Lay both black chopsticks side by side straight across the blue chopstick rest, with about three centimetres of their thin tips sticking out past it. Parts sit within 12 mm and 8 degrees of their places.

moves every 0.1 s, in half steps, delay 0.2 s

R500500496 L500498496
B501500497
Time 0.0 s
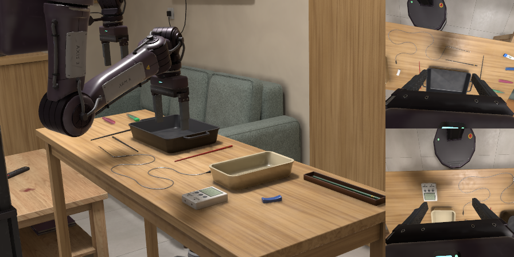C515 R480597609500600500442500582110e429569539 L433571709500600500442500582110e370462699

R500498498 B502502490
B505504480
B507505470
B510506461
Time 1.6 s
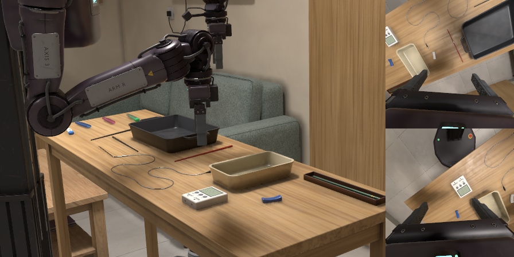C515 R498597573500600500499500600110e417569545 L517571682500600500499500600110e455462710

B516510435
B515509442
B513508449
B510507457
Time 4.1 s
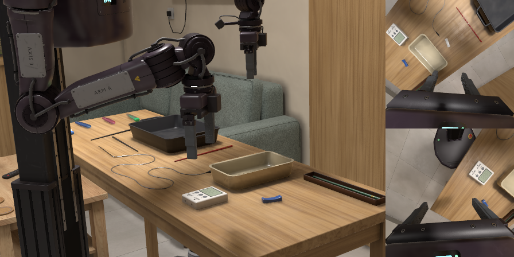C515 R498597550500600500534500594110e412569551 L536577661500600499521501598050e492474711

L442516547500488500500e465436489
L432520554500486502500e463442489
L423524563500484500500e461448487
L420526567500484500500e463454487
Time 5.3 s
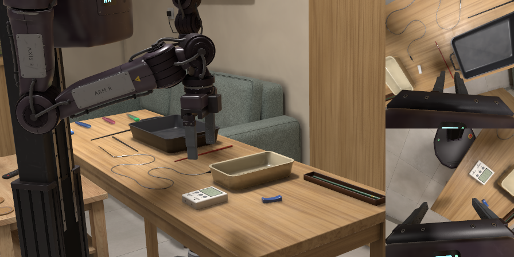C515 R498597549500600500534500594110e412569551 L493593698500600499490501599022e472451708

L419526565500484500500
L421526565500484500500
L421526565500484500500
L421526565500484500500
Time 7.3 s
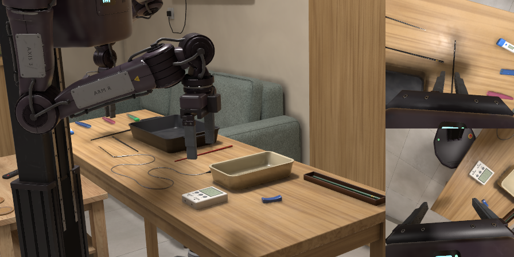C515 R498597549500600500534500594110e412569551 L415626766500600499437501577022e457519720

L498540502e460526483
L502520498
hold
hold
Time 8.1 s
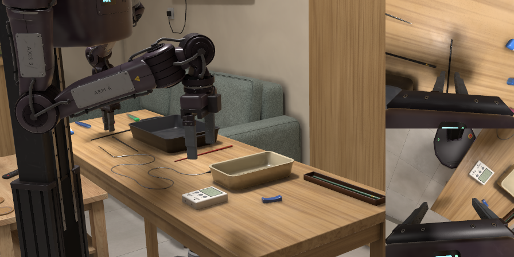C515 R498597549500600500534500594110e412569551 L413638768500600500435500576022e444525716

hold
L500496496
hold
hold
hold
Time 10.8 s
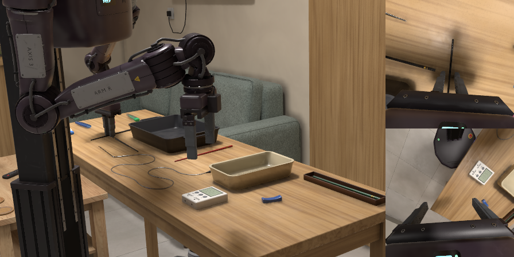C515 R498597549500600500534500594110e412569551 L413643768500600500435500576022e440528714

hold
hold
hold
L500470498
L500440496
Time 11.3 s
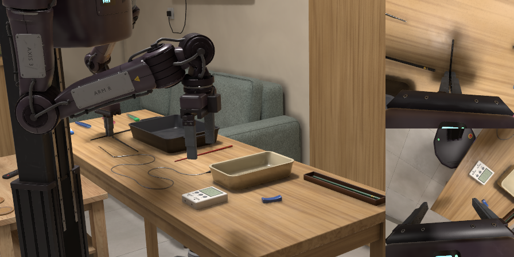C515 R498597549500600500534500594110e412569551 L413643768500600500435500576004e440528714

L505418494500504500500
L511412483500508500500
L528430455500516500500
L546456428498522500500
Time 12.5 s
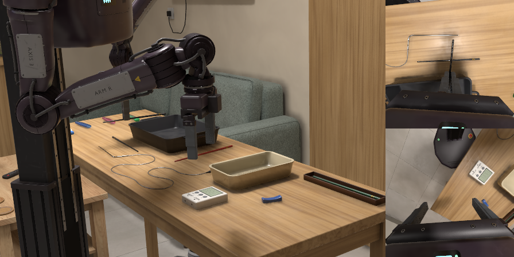C515 R498597549500600500534500594110e412569551 L435622735499600501466499594004e481495719

L559500413500524500500
L557500413498524502500
L557500413498524502500
L557498413500526500500
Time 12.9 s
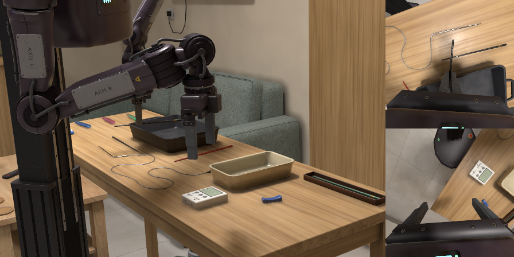C515 R498597549500600500534500594110e412569551 L449622715499600501485499599004e487487716

L557498413500526500500
L557500415500524500500e506498497
L557500413500524500500
L555500413500524502500
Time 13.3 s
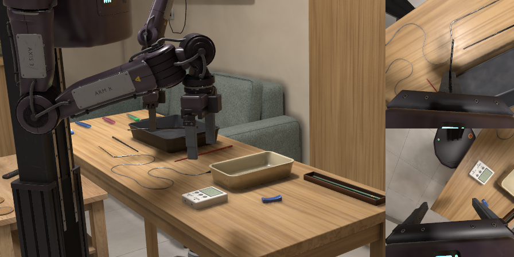C515 R498597549500600500534500594110e412569551 L462622696498600500504500600004e489483715

L557500413500524502500
L557500413500526500500
L557500413500526500500
L555498415500524502500
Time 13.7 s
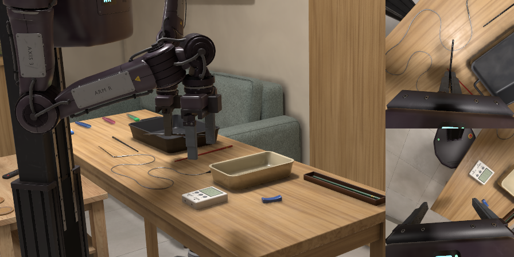C515 R498597549500600500534500594110e412569551 L475622676497600501523500597004e488488716

L555498415502524502500
L557500415502526500500
L557500415502526500500
L555500413502526502500
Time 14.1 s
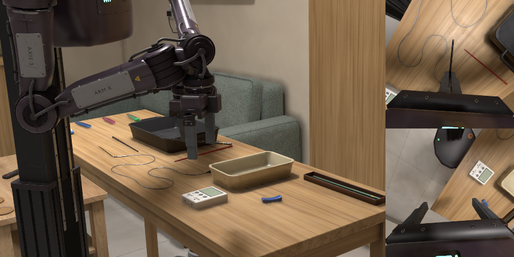C515 R498597549500600500534500594110e412569551 L486622660497600501539500592004e480508718

L555498413502526502500e537606422
L555498413500526500500e565568418
L557500413500524500500e579542417
L557500413502524500500e591518414
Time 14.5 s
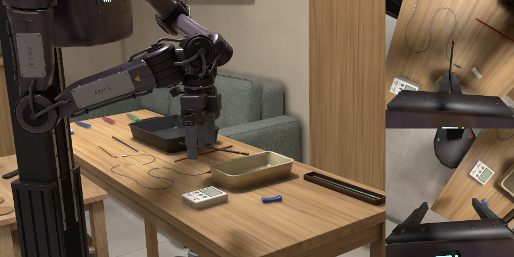C515 R498597549500600500534500594110e412569551 L501622638497600502559500581004e482536705

L557498413502526500500e593498414
L557496415500526500500e583490413
L557496413500524500500e575482411
L557498413500524500500e570472408
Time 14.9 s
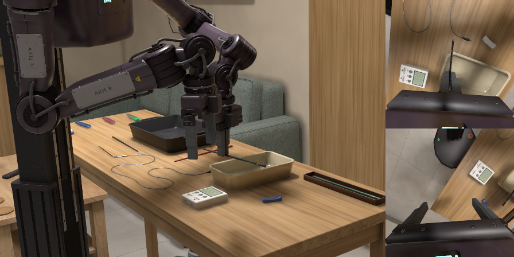C515 R498597549500600500534500594110e412569551 L512622621497600503571500570004e501541686

L557498413500526500500e564464404
L557498413500526500500e556458401
L557498413500524500500e547450396
L559502415500524498500e531458393
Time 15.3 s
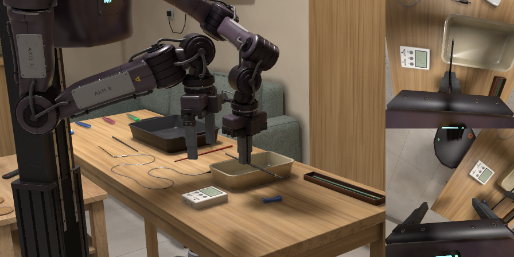C515 R498597549500600500534500594110e412569551 L527623599497600505585500553004e516535666

L557514417500526498500e509480391
L550528423500524500500e489496393
L535546445500522500500e476508406
L519560468500518498500
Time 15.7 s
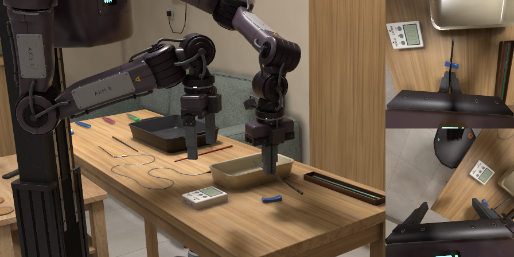C515 R498597549500600500534500594110e412569551 L540624580498600506594500535004e523527642

L507556487498512498500
L498542500
L494524505
hold
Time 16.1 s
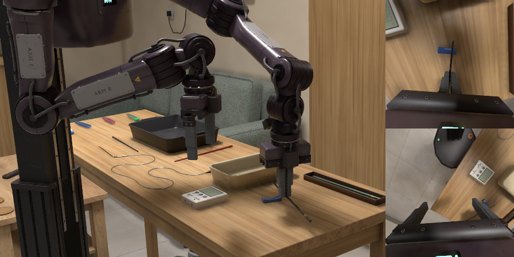C515 R498597549500600500534500594110e412569551 L546635571499600506598500522004e517530625

hold
hold
hold
hold
L496498504
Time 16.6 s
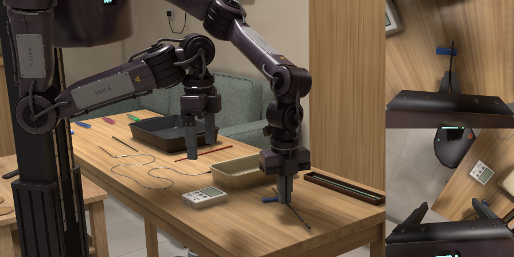C515 R498597549500600500534500594110e412569551 L546639571499600505598500522004e516532624

L495498506
hold
hold
hold
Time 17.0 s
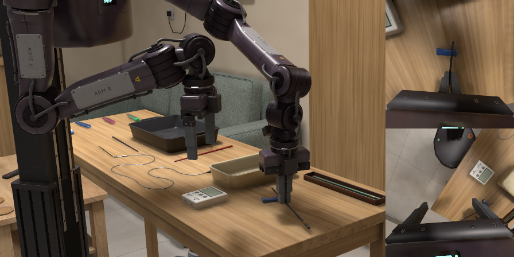C515 R498597549500600500534500594110e412569551 L546639572499600505598500522004e516532625

L496502500
L494506499
L494510499
L496510500500502500514
L498506502500502500508
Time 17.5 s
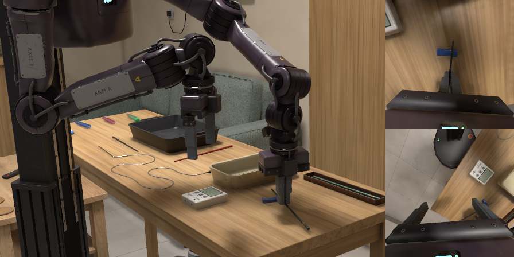C515 R498597549500600500534500594110e412569551 L545640572499600505598500522004e516532624

hold
hold
hold
hold
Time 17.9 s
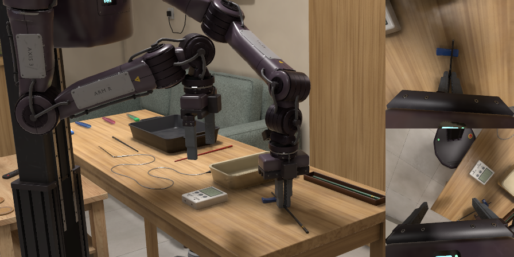C515 R498597549500600500534500594110e412569551 L545641571499600505598500521015e515533623

hold
hold
L496470502500504500500
L494440505500510500500
L489424515500520500500
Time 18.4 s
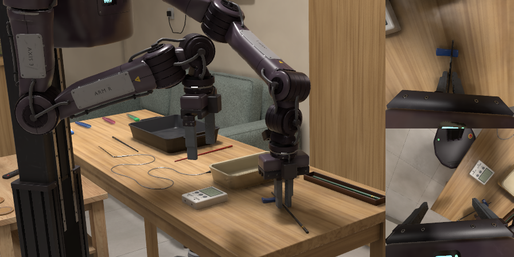C515 R498597549500600500534500594110e412569551 L545641572499600505598500521012e515533623

L479422530500532500508
L464438549500536500500
L449462565500538500500
L442484575500538502500
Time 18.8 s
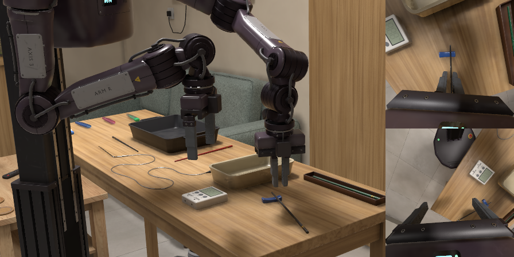C515 R498597549500600500534500594110e412569551 L544629574500600505600500509012e522527635

L442494577500538502500
L442500577500538500500
L442500575500538500500
L442500575500536502500
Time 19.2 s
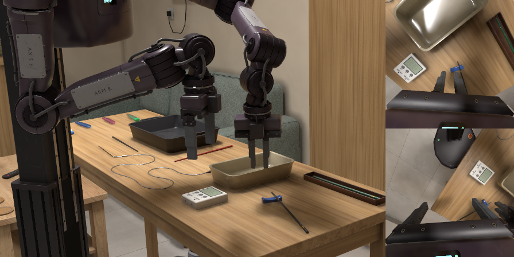C515 R498597549500600500534500594110e412569551 L532621590502600505597500477020e525524655

L442498575500536502500
L442500575500538502500
L442500575500538500500e478482568
L442500575500536500500e476476568
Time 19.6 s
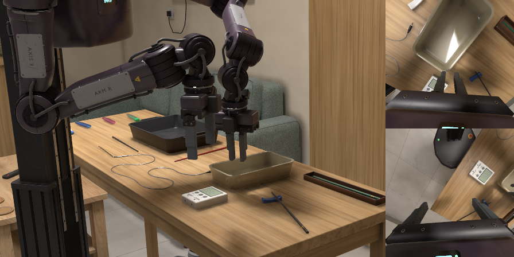C515 R498597549500600500534500594110e412569551 L520621607503600504587500450020e522522672

L444498575500536502500
L444498575500538502500
L442500575500538500500
L440500575500538500500
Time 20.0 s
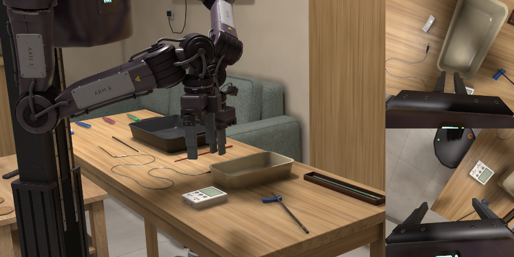C515 R498597549500600500534500594110e412569551 L509622622503600503571500430020e516517688

L442498575500538502500
L442498573500536502500
L442500573498538500500
L442498573498538500500
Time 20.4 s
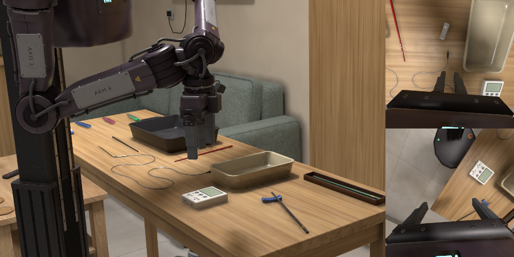C515 R498597549500600500534500594110e412569551 L495621642503600502545501411020e504511704

L442498575500538500500
L442500575500538500500
L440498573500538500500
L442498575500538500500e445446515
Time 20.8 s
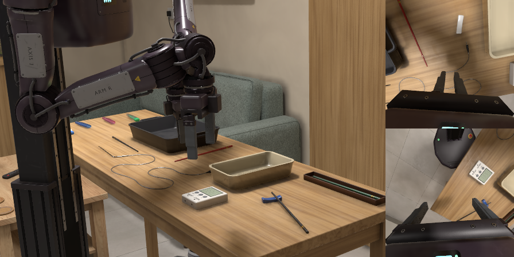C515 R498597549500600500534500594110e412569551 L483621658503600501518500402020e486501717

L442500575500540500500
L442500575500540500500
L444498573500538500500e484462499
L442498575500538502500e502468496
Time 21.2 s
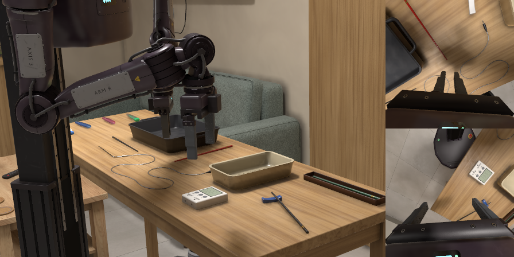C515 R498597549500600500534500594110e412569551 L472621673502600500493501400020e473489722

L442498575500538502500e508476495
L442500575500538500500e514490495
L442500575500538500500e516498497
L442498575502538500500e520508496
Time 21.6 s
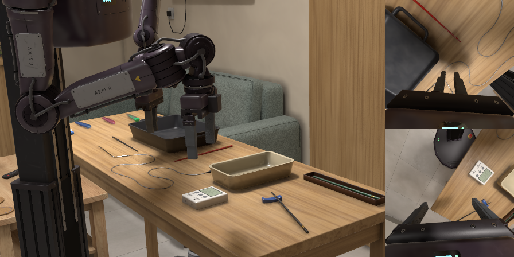C515 R498597549500600500534500594110e412569551 L458621693501600500461500408020e472482721

L442498575502538500500e522522496
L442502573500536500500e522532498
L444508573500536500500e516542501
L444522569502538500500e506562503
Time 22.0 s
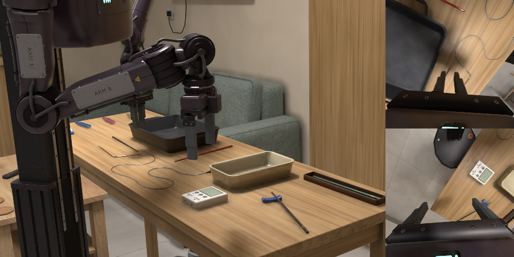C515 R498597549500600500534500594110e412569551 L447621708501600500438501421020e476484720

L451538562502536500500
L469556539502526500500
L485568517502516500500
L494560505e492556495
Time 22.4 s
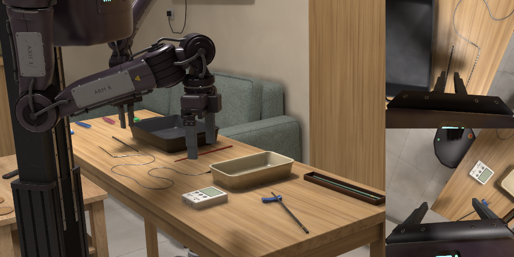C515 R498597549500600500534500594110e412568551 L435626725501600500417501445020e478497720

L498544498500502502500e490536497
L498522498
L498506498
hold
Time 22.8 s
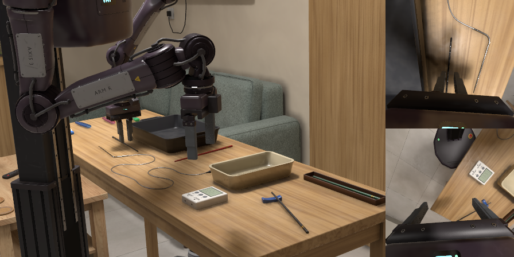C515 R498597549500600500534500594110e412569551 L433639728500600500413500451020e476510719

hold
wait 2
L500498496
hold
hold
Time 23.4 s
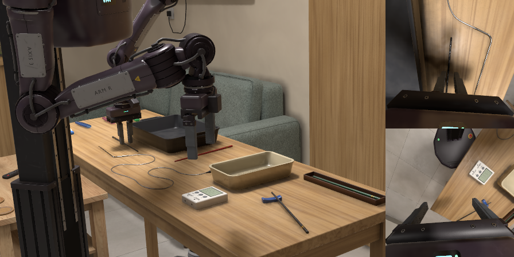C515 R498597549500600500534500594110e412569551 L433640728500600500413500451020e476510719

hold
L502508502
L504516502
L502514500
L498506500
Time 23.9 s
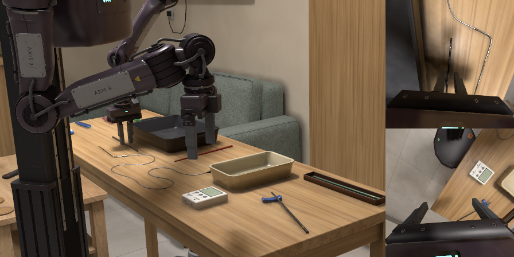C515 R498597549500600500534500594110e412569551 L433641728500600500413500451020e476511719

hold
L498500498
L498500498502502500480
hold
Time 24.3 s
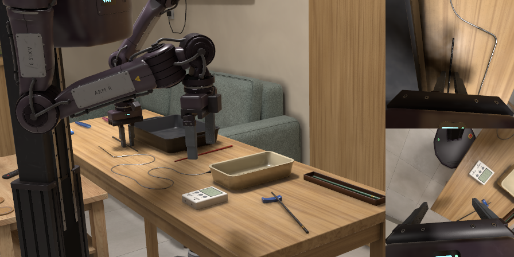C515 R498597549500600500534500594110e412569551 L434643728500600500413500451020e476512719

hold
hold
hold
hold
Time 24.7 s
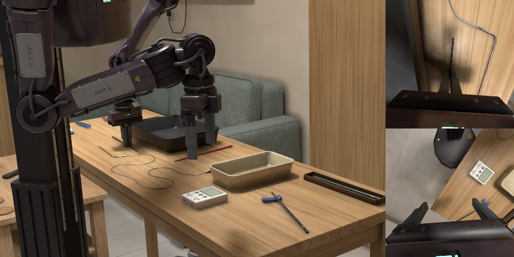C515 R498597549500600500534500594110e412569551 L434643728500600501412500452004e476512719

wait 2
L498474500
L498444500500498498500
L498422496498492500500
L505418486498484500500
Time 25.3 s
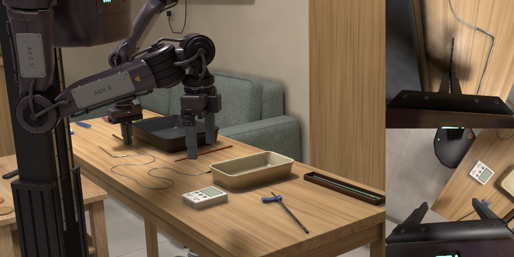C515 R498597549500600500534500594110e412569551 L434639728500600501412501452004e476510719

L519432464500476498500
L535454443500468498500
L544476432498464500500
L550490427498464500500
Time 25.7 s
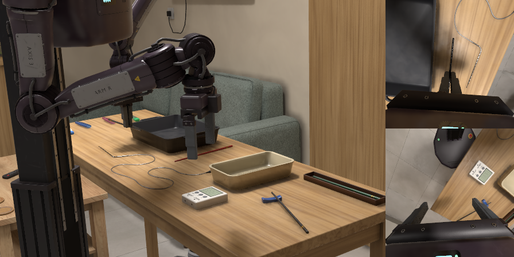C515 R498597549500600500534500594110e412569551 L437624723501600501420501440004e479494720

L550496425500464500500
L548498424500464500500
L548498426498464498500
L548500426498464498500
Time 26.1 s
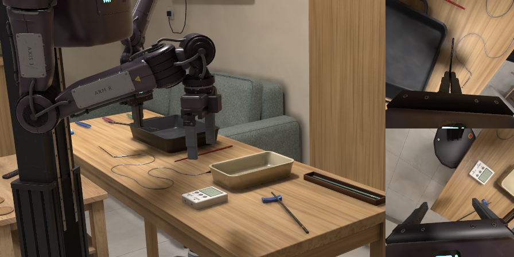C515 R498597549500600500534500594110e412569551 L448622707500600500440500420004e479485719

L548500426500464500500
L548498426500464500500
L548498426500464500500
L548498426500464500500
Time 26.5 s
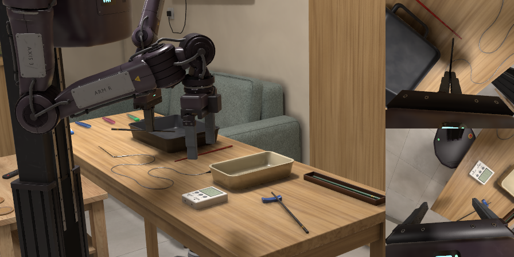C515 R498597549500600500534500594110e412569551 L459622690501600500465500406004e479484719

L548498426500464498500
L548498426500464498500
L548500426500464500500
L548500426500464500500
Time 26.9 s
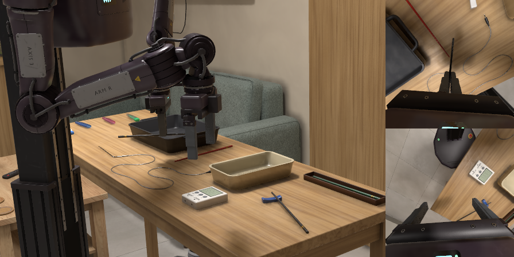C515 R498597549500600500534500594110e412569551 L470621674502600500492500400004e479488720

L548498426500464500500
L548498426500464500500
L548498428500464500500
L546498426500464500500
